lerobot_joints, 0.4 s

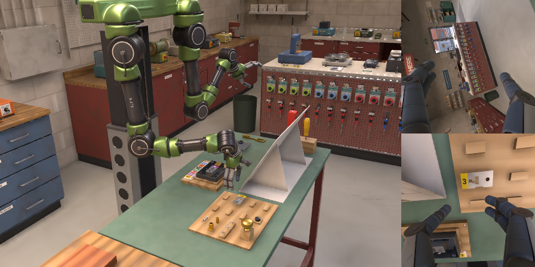R joints -26 -2 99 36 -79 115, 412 13 944, 0 0 -100, 0 -100 0, 63, tips 0 -41 146, 12 39 147, -12 39 147. L joints 75 -1 142 0 -108 -23, 234 659 1267, 48 82 -32, -35 -15 -92, 120, tips 0 69 145, 12 -68 147, -12 -68 147. Torso joints 796. Base. Camera 1015 -1283 1760, -47 80 -38, 87 50 -3
{"right_j1.pos": -25.9, "right_j2.pos": -2.1, "right_j3.pos": 99.4, "right_j4.pos": 36.2, "right_j5.pos": -79.3, "right_j6.pos": 114.9, "right_grip.pos": 50, "right_thumb_x.pos": 0.0, "right_thumb_y.pos": -40.7, "right_thumb_z.pos": 145.7, "right_index_x.pos": 11.5, "right_index_y.pos": 38.9, "right_index_z.pos": 146.7, "right_middle_x.pos": -11.5, "right_middle_y.pos": 38.9, "right_middle_z.pos": 146.7, "left_j1.pos": 75.3, "left_j2.pos": -1.4, "left_j3.pos": 142.3, "left_j4.pos": 0.4, "left_j5.pos": -107.6, "left_j6.pos": -23.2, "left_grip.pos": 95, "left_thumb_x.pos": 0.0, "left_thumb_y.pos": 69.4, "left_thumb_z.pos": 145.4, "left_index_x.pos": 11.5, "left_index_y.pos": -68.0, "left_index_z.pos": 147.0, "left_middle_x.pos": -11.5, "left_middle_y.pos": -68.1, "left_middle_z.pos": 147.0, "t1.pos": 795.6, "forward.pos": 0.0, "left.pos": 0.0, "turn_left.pos": 0.0}

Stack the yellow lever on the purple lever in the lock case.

{"right_j1.pos": -20.2, "right_j2.pos": 2.0, "right_j3.pos": 92.1, "right_j4.pos": 37.8, "right_j5.pos": -80.2, "right_j6.pos": 108.3, "right_grip.pos": 50, "right_thumb_x.pos": 0.0, "right_thumb_y.pos": -41.0, "right_thumb_z.pos": 145.7, "right_index_x.pos": 11.5, "right_index_y.pos": 38.6, "right_index_z.pos": 146.8, "right_middle_x.pos": -11.5, "right_middle_y.pos": 38.6, "right_middle_z.pos": 146.7, "left_j1.pos": 75.5, "left_j2.pos": -1.4, "left_j3.pos": 142.3, "left_j4.pos": 0.5, "left_j5.pos": -107.7, "left_j6.pos": -23.2, "left_grip.pos": 95, "left_thumb_x.pos": 0.0, "left_thumb_y.pos": 69.3, "left_thumb_z.pos": 145.4, "left_index_x.pos": 11.5, "left_index_y.pos": -67.8, "left_index_z.pos": 147.1, "left_middle_x.pos": -11.5, "left_middle_y.pos": -67.9, "left_middle_z.pos": 147.0, "t1.pos": 795.6, "forward.pos": 0.0, "left.pos": 0.0, "turn_left.pos": 0.0}
